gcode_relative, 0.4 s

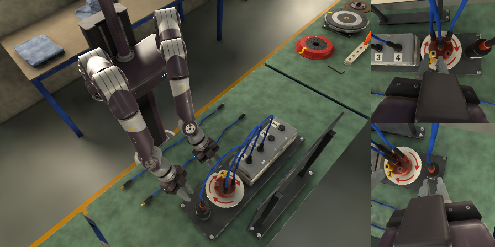R 601 -228 178, 55 15 -82, 35 -94 6, 22. L 601 -60 164, 64 8 -77, -13 -97 -22, 22. Base. Camera 875 -389 1066, -48 35 -81, 68 72 -9

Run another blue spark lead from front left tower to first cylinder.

T1 G91 G1 X-34.8 Y-17.9 Z6.5 A-11.5 B6.9 C4.9 S22.2
T2 G91 G1 X-36.8 Y38.4 Z5.0 A24.6 B4.7 C-5.7 S22.2
